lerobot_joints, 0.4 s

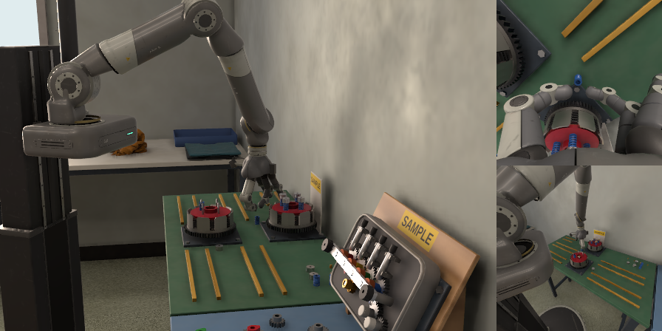R joints -20 57 26 102 -53 37 -10, 465 353 52, 0 0 -100, 25 97 0, 22, tips 0 -24 158, 30 125 157, 0 21 160, -30 122 159. Torso joints 930. Base. Camera 1012 -1365 594, -31 93 -22, 95 32 -1
{"j1.pos": -20.4, "j2.pos": 56.9, "j3.pos": 26.0, "j4.pos": 101.7, "j5.pos": -53.4, "j6.pos": 37.0, "j7.pos": -10.4, "grip.pos": 14, "thumb_x.pos": 0.0, "thumb_y.pos": -23.9, "thumb_z.pos": 157.6, "index_x.pos": 30.3, "index_y.pos": 124.7, "index_z.pos": 157.0, "middle_x.pos": 0.0, "middle_y.pos": 21.4, "middle_z.pos": 160.1, "ring_x.pos": -30.3, "ring_y.pos": 122.2, "ring_z.pos": 159.2, "t1.pos": 930.4, "forward.pos": 0.0, "left.pos": 0.0, "turn_left.pos": 0.0}

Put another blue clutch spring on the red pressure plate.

{"j1.pos": -20.5, "j2.pos": 57.4, "j3.pos": 25.7, "j4.pos": 101.4, "j5.pos": -53.6, "j6.pos": 36.8, "j7.pos": -10.6, "grip.pos": 14, "thumb_x.pos": 0.0, "thumb_y.pos": -24.0, "thumb_z.pos": 157.7, "index_x.pos": 30.3, "index_y.pos": 123.9, "index_z.pos": 157.1, "middle_x.pos": 0.0, "middle_y.pos": 21.5, "middle_z.pos": 160.0, "ring_x.pos": -30.3, "ring_y.pos": 125.7, "ring_z.pos": 155.8, "t1.pos": 930.4, "forward.pos": 0.0, "left.pos": 0.0, "turn_left.pos": 0.0}
